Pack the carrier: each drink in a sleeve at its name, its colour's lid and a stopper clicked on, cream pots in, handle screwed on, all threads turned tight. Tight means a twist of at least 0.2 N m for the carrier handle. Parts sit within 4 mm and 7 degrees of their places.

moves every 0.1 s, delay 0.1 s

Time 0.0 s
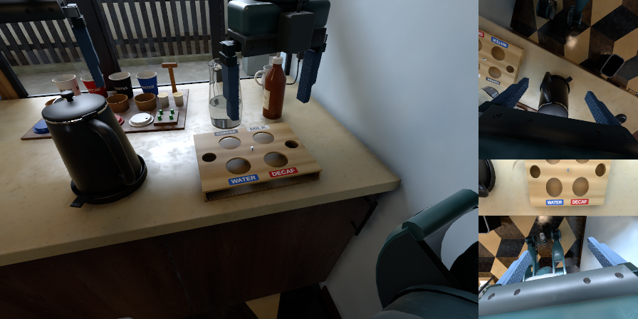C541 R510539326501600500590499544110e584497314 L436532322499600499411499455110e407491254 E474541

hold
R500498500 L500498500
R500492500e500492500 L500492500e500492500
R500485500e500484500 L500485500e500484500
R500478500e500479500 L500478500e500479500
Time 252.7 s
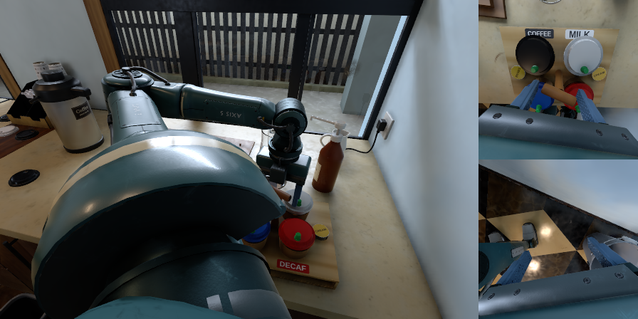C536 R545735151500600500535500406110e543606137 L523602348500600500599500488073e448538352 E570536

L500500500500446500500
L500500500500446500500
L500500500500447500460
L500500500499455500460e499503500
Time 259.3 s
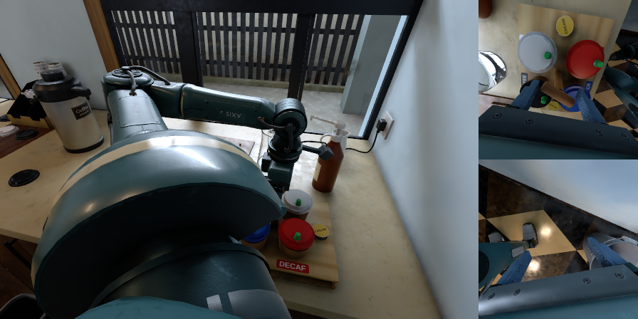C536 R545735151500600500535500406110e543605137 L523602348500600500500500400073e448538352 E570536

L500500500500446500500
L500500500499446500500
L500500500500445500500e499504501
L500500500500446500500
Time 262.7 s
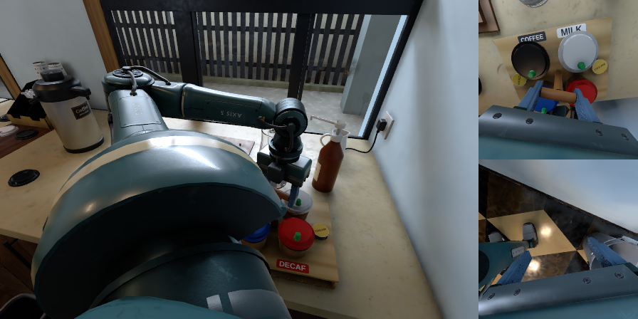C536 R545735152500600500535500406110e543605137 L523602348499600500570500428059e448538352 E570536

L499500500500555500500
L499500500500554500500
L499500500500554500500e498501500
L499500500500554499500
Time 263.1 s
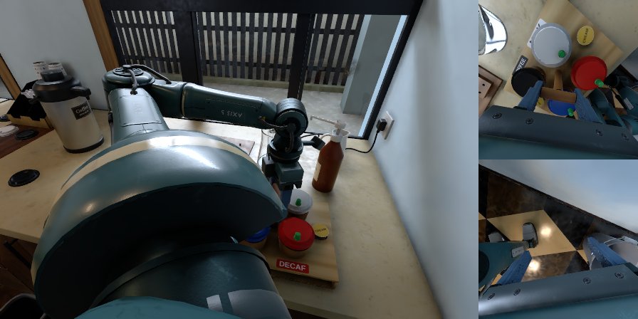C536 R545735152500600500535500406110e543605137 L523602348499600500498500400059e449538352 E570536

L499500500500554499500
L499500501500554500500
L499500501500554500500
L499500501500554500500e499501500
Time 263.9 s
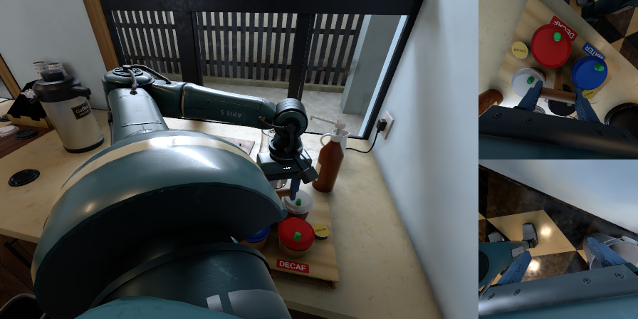C536 R545735152500600500535500406110e543605137 L523602348499600500400499504059e449537352 E570536

L500500501500552500500e499501500
L500500501500542500500
L500500501500529499500
L500500501500515499500
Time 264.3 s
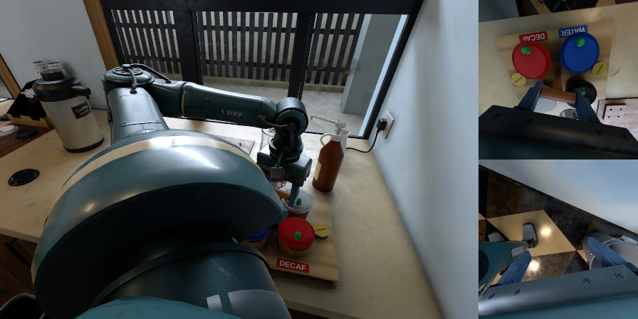C536 R545734151500600500535500406110e543605136 L523602348499600500422499563059e448537352 E570536

L500500501500506500500
hold
hold
L500500501500499500514
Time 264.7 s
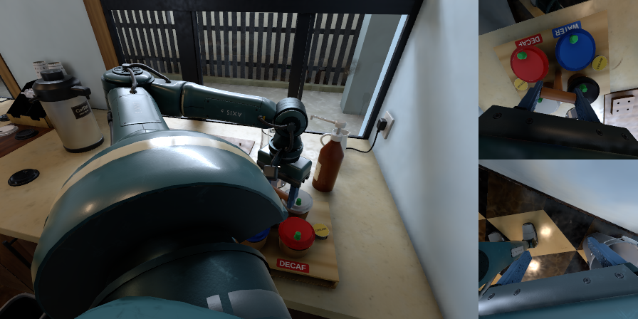C536 R545734151500600500535500406110e543605136 L523602348499600500424499565059e449537352 E570536

hold
hold
hold
L500500500500498500500
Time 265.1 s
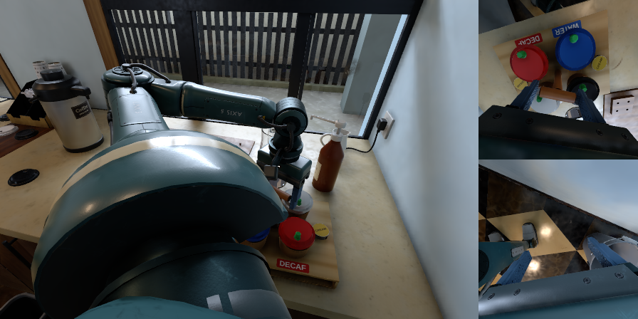C536 R545734151500600500535500406110e543605136 L523602348499600500424499565073e449537352 E570536

L500500500500490500500
L500500500500479500500
L500500500500465500500
L500500500500453500500e499503501
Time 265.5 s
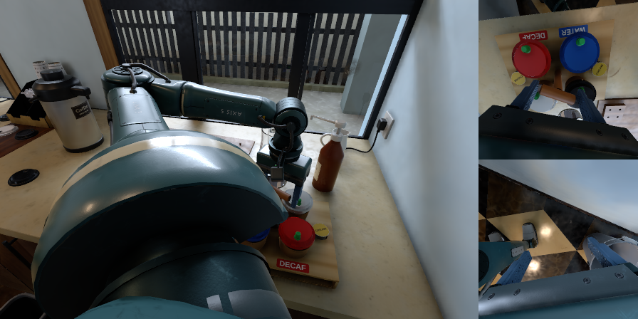C536 R545734151500600500535500406110e543605136 L523602348499600500408499539073e449537352 E570536

L500500500500447500500
L500500500500446499500
L500501499500446500500
L500500499500446500500
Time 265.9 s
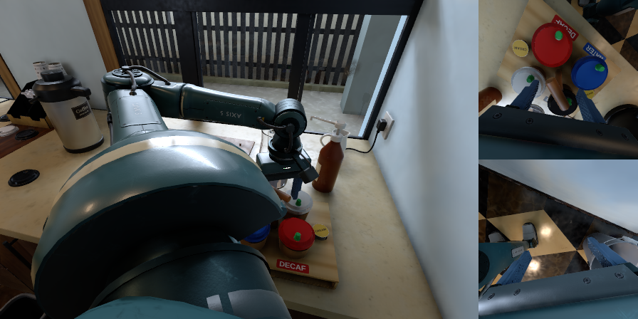C536 R545735152500600500535500406110e543605137 L523603348500600500407500463073e448538352 E570536

L500500500500446500500
L500500500500446500500
L500500500500446500500e500504501
L500500500500446500500
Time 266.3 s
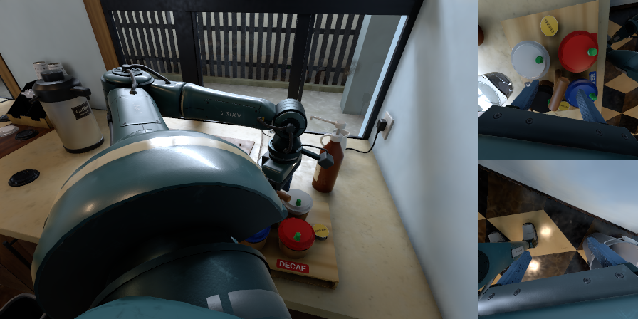C536 R545735151500600500535500406110e543605137 L523603348500600500470500405073e448538352 E570536

L500500500500446500500
L500500500500446500500
L500500500500446500500
L500500500500446500500
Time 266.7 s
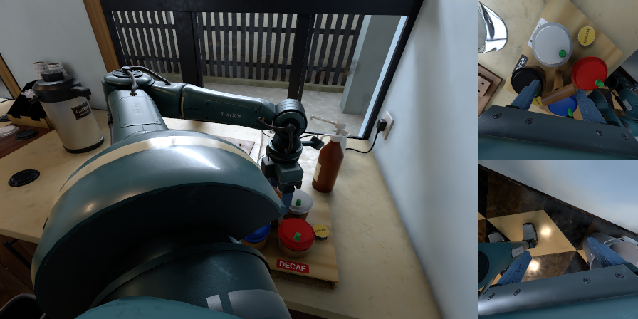C536 R545735151500600500535500406110e543605137 L523603348499600500547500412073e448538352 E570536

L500500500500446500500
L500500500500446500500
L500500500500446500500e499502500
L500500500500446500500
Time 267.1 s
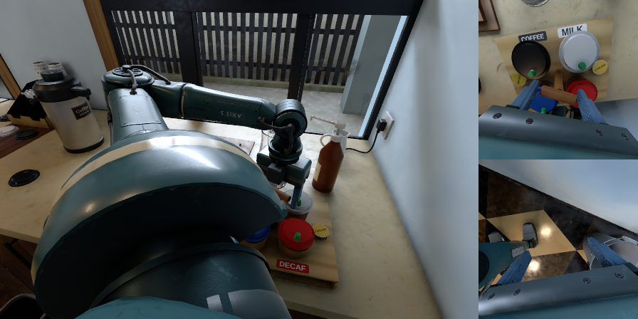C536 R545735152500600500535500406110e543605137 L523602348500600500596500471073e448537352 E570536

L500500500500445500500
L500500500500446500500
L500500500500446500500
L500500500500448500460
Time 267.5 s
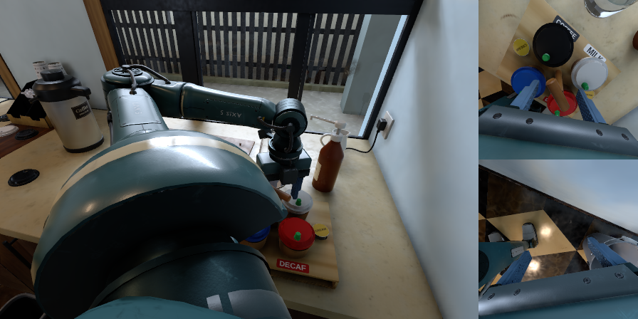C536 R545735151500600500535500406110e543605137 L523602348500600500588500547073e448537352 E570536

L500500500500458500460e499503501
L500500500499470500461
L500500500500484500500
L500500500
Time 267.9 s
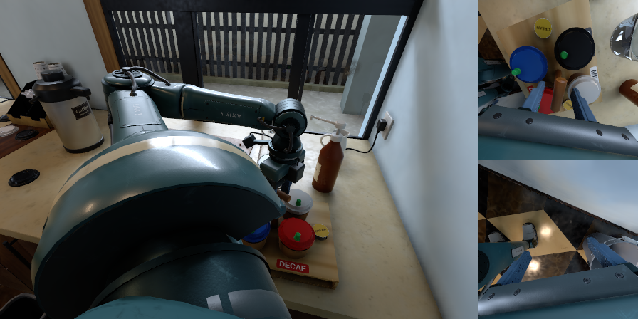C536 R545735152500600500535500406110e543605137 L523603348499600500564500577037e448538352 E570536

L500500500500500500500
L500500500500501500475
L500500500
L500500500500500500500
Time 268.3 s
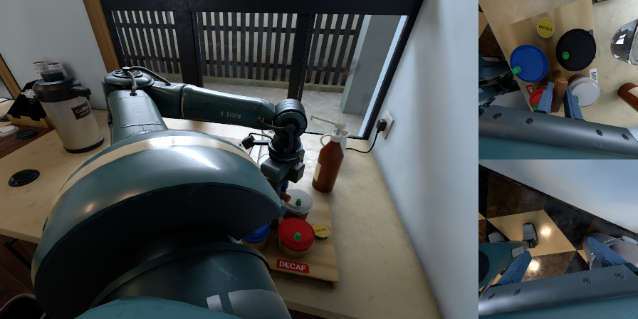C536 R545735151500600500535500406110e543605137 L523603348499600500565500576017e448538352 E570536

hold
hold
hold
L500500500500510500500
L500500500500521500500
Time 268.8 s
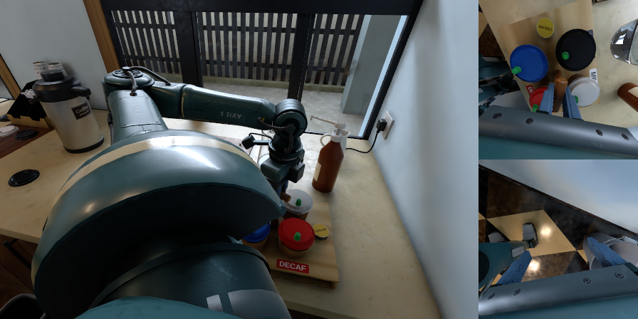C536 R545735151500600500535500406110e543605137 L523603348499600500569500573017e448538352 E570536

L500500500500535500500
L500500500500546500500
L500500500500552500500
L500500500500553500500
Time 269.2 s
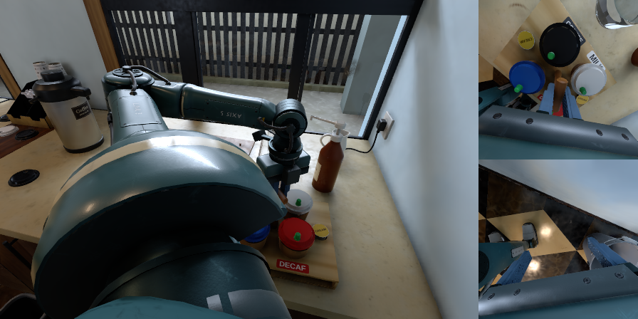C536 R545735151500600500535500406110e543605137 L523603348499600500599500511017e448538352 E570536

L500500499500553500500e499501500
L500500499500552500500
L499500500500553500500
L499500500500553500500
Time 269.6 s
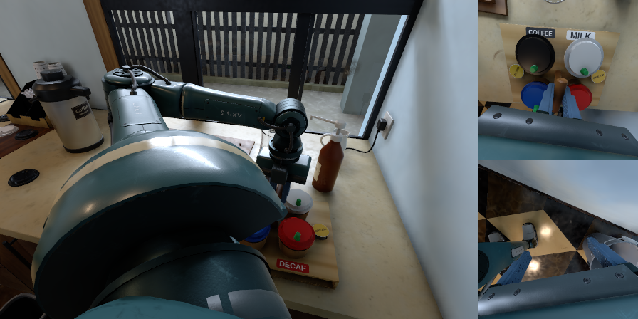C536 R545735151500600500535500406110e543605137 L523603348500600500584500446017e448537352 E570536

L499500500500553500500
L499500500500553500500e498502500
L499500500500553500500
L499500500500553500500
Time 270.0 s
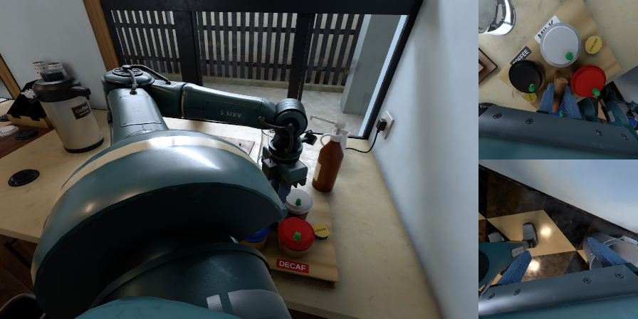C536 R545735152500600500535500406110e543605137 L523603348500600500523500403017e448538352 E570536

L499500500500553500500
L499500500500553500500
L499500501500553500500
L499500501500553500500e499501500
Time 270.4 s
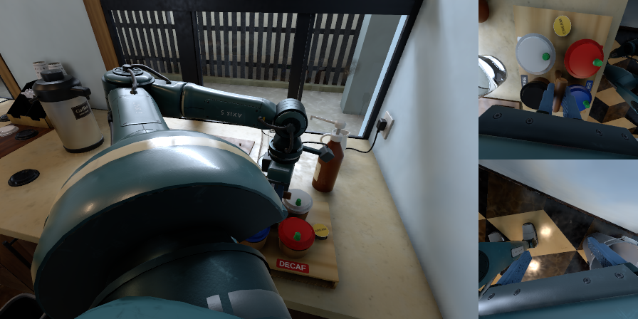C536 R545735151500600500535500406110e543605137 L523603348500600500449500414017e449537352 E570536

L499500501500553500500
L499500501500552500500
L499500501500553500500
L499500501500550500500
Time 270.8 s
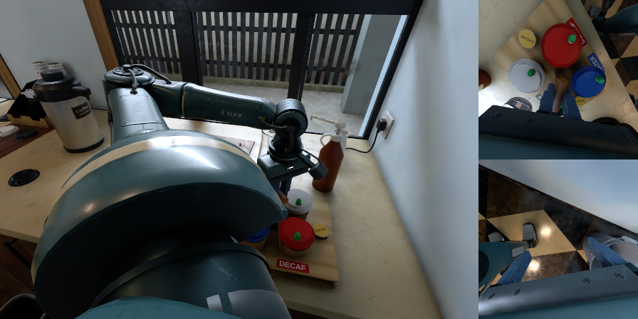C536 R545735152500600500535500406110e543605137 L523603348499600500403499474017e449537352 E570536

L499500501500540500500e498501500
L499500501500529500500
L500500501500516500500
hold
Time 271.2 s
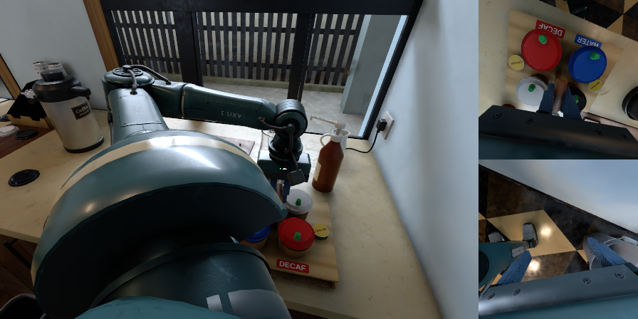C536 R545735152500600500535500406110e543605137 L523603348499600500402499518017e449538352 E570536

hold
L500500501500506500500
L500500501500511500500
L500500501500514500500
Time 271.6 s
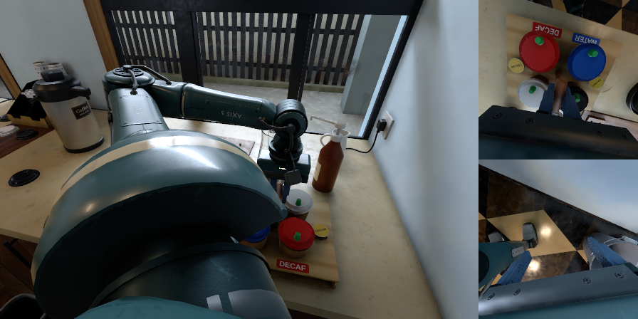C536 R545735152500600500535500406110e543605137 L523603348499600500404499528017e449538352 E570536

L500500501500514500500
L500500501500509500500
hold
hold
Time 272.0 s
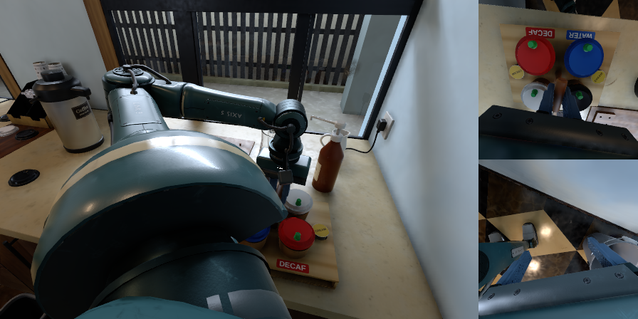C536 R545735152500600500535500406110e543605137 L523603348499600500407499537017e449537352 E570536

L500500501500501500515
hold
hold
hold
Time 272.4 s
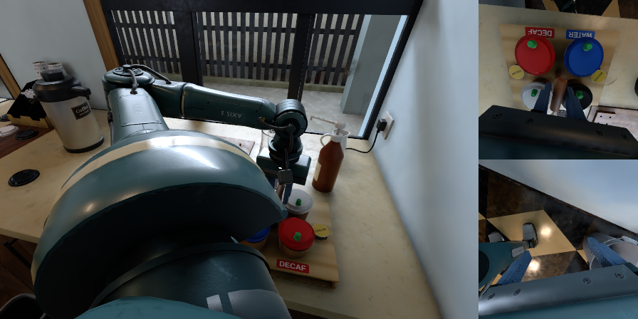C536 R545735151500600500535500406110e543605137 L523603348499600500407499537032e449537352 E570536

hold
hold
L500493500
L500484500
L499476500
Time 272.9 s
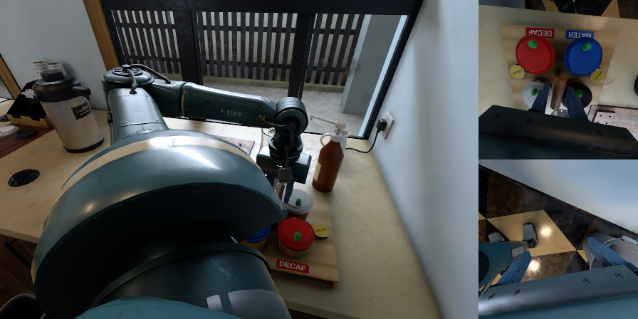C536 R545735151500600500535500406110e543605137 L523598348499600500407499538032e448537352 E570536

L497473503500499500540
L492478512500495500540e489501495
L486486521500488500540e485500492
L482495528501475500540e483498490
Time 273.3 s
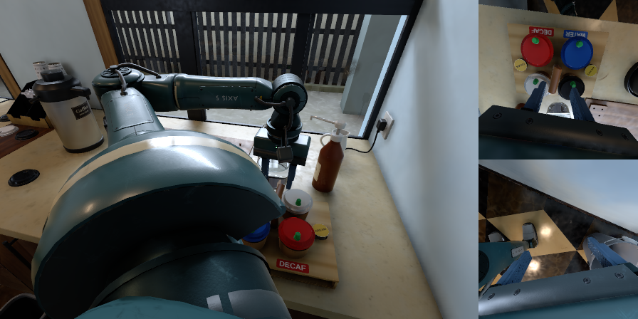C536 R545735151500600500535500406110e543605137 L519590354500600500403500525060e444537350 E570536

L481502531501465499540e485499490
L481506531501459499500
L481507531501457499500
L480509530501457499500
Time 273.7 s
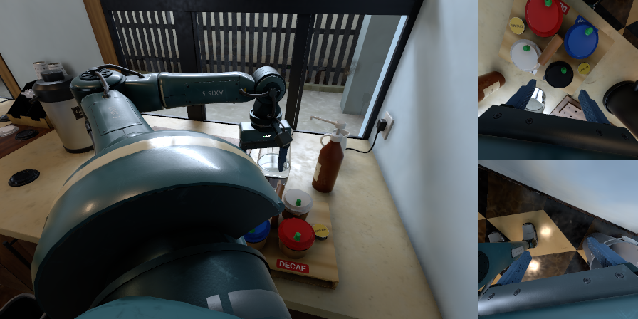C536 R545735151500600500535500406110e543605137 L510593367500600502406501466095e438536346 E570536

L481509531501456499500
L481509531501456498500e494500495
L481510530501456498500e495502496
L481510530501456498500
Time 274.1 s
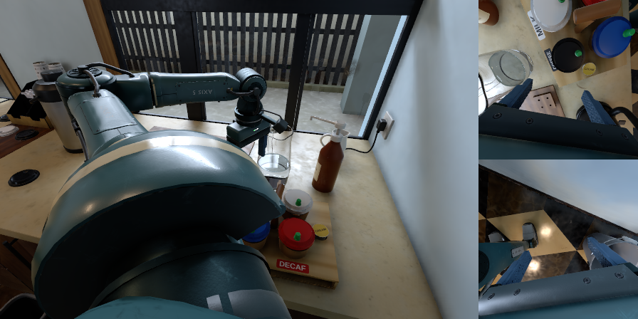C536 R545735152500600500535500406110e543605137 L503596378501600503439503421096e435536343 E570536

L481510530501457498500
L481511529500457498500
L482513529500456497500e501502501
L483514529501456497500e502504502
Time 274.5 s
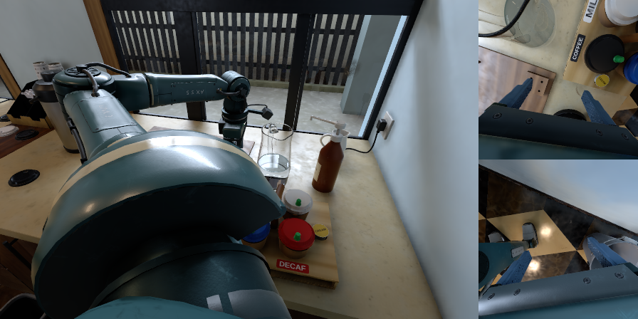C536 R545735152500600500535500406110e543605137 L495601391502600504499504400096e435535343 E570536

L483516528501456497500e503504503
L483518527500457497500
L484521526500457497500
L486524524500457497500
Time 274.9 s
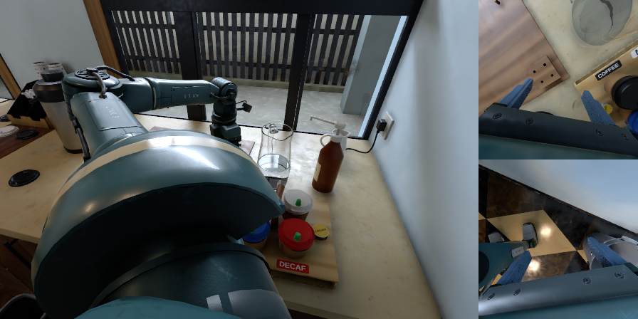C536 R545735151500600500535500406110e543606137 L487611404502600506566503425096e437537345 E570536

L488526521501458497500
L490529517500462497500
L492530512500469497500e510508508
L495526508501480498500
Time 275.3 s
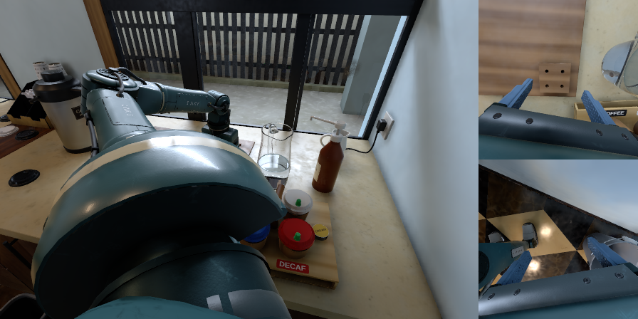C536 R545735152500600500535500406110e543605137 L483623410503600508594500467096e442538348 E570536

L498518503501491499500
L500510501500497500500
hold
hold
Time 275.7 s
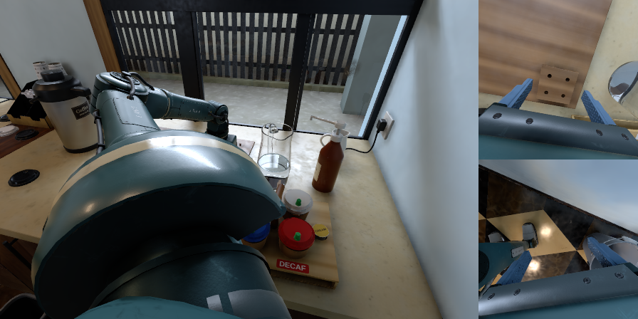C536 R545735151500600500535500406110e543605137 L483626411503600508596500472096e444539350 E570536

hold
hold
L498506498
L496512496
L497516497500499500500
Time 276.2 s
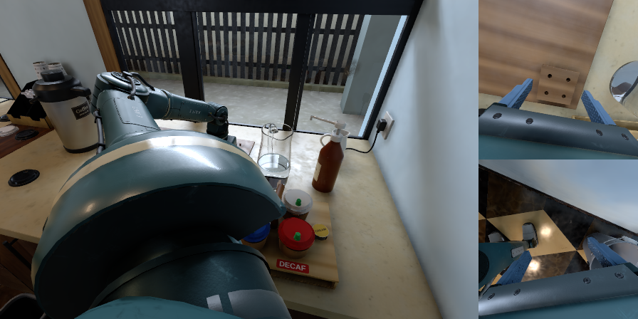C536 R545735151500600500535500406110e543605137 L482629410503600508596500472096e444539350 E570536

L499518499
L500515500
L500510500500500500474
L500506500
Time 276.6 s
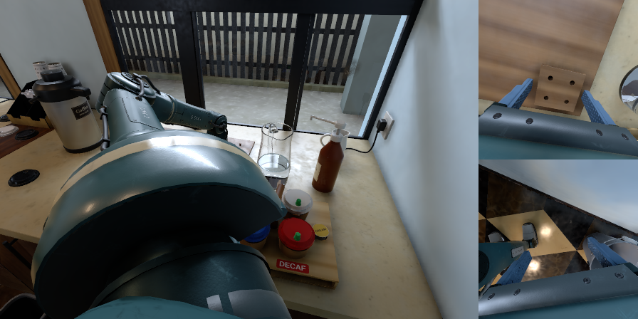C536 R545735152500600500535500406110e543605137 L482635410503600508596500472088e447540351 E570536

hold
hold
hold
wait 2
L498500505501501500500
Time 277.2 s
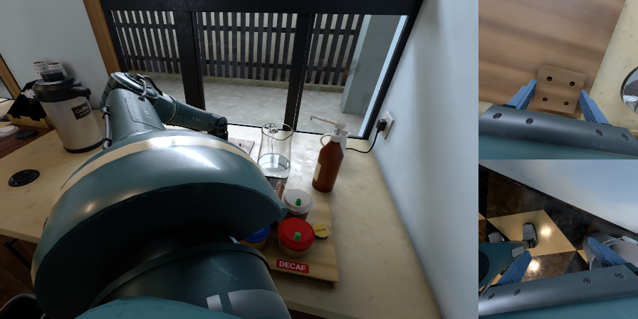C536 R545735152500600500535500406110e543605137 L482636410503600508596500472080e447540351 E570536

L497501510
L496501516501502501500
L496500520501503501500
L497500522501504500500
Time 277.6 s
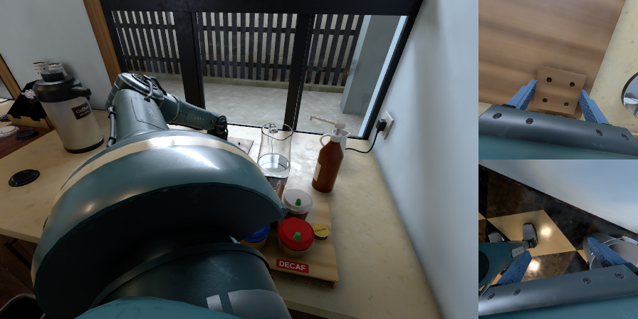C536 R545735152500600500535500406110e543605137 L481636414502600507596500472080e451541353 E570536

L498499523502505500500
L498499523502506500500
L499499523502507500500
L499499522502507500500
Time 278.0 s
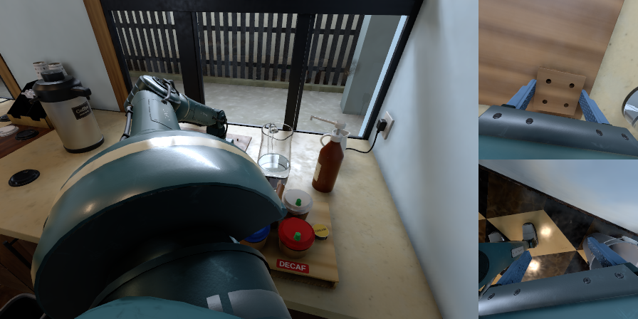C536 R545735152500600500535500406110e543605137 L480636423503600507596500470080e459544357 E570536

L499499521502507500500
L500498516
L500498512502506500500
L501498508
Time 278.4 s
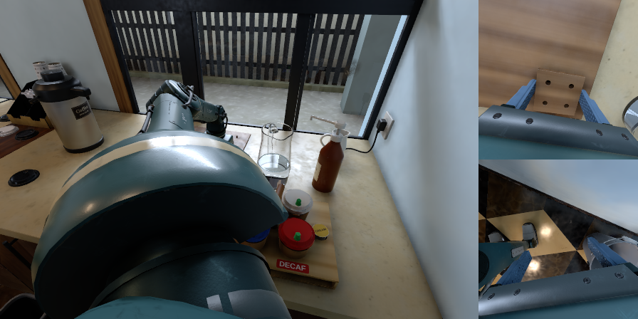C536 R545735151500600500535500406110e543605137 L479636428502600507595500468081e466546359 E570536

hold
hold
hold
hold
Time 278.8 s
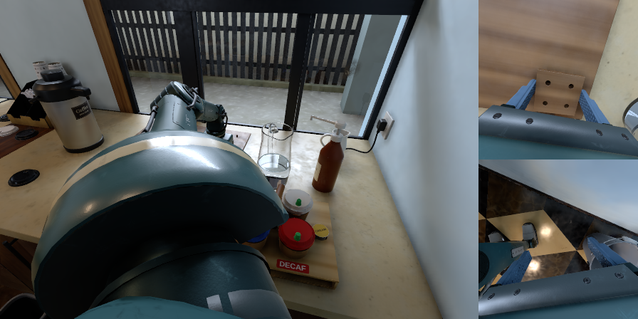C536 R545735151500600500535500406110e543605137 L479636429503600508594500467081e467547359 E570536

L501499501501504500515
hold
hold
hold
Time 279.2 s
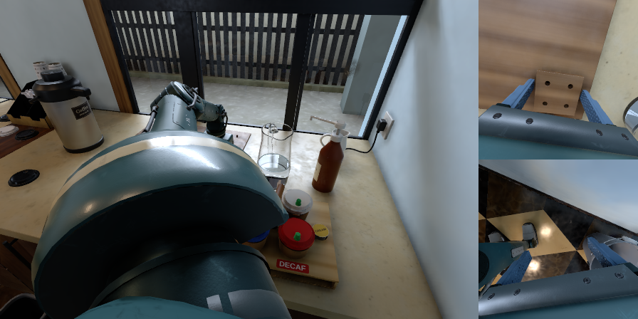C536 R545735151500600500535500406110e543605137 L479636430503600509594500465096e467547359 E570536

hold
hold
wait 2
L500492500
L500483499
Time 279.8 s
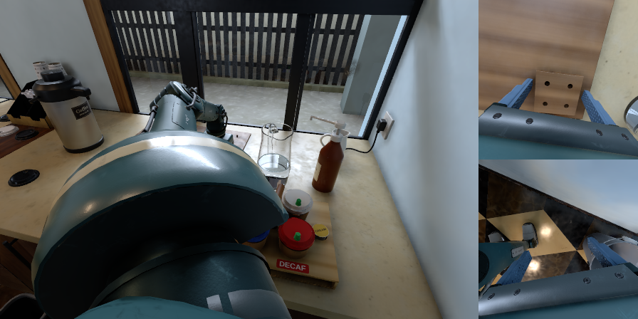C536 R545735151500600500535500406110e543605137 L479635430503600509593500464096e466546359 E570536

L500472493499502500500
L500465486498505501500
L501461477498510501500
L501461470498514501500e459497480
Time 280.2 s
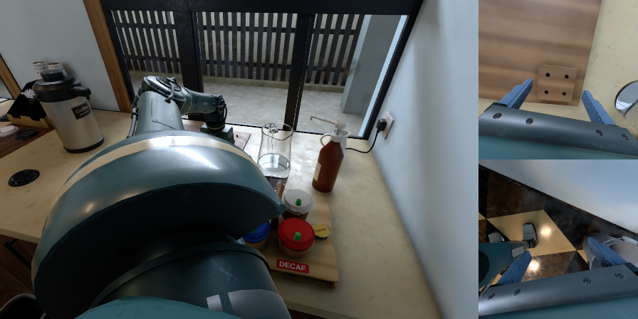C536 R545735151500600500535500406110e543605137 L480621424503600507590500457096e453542354 E570536

L500461466498516501500
L500464464497517502500
L500466462497517502500
L501467462497517502500
